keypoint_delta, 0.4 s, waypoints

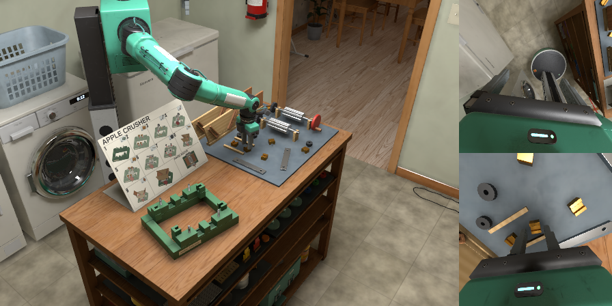R 75 1090 1614, 0 100 0, 52 0 -85, 37. L -230 709 2303, -1 100 0, 22 0 -98, 110. Base. Camera 1138, 0 58 82, 100 0 0

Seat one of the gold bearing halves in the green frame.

R501517499501500499503500500 L500500500 B500500500
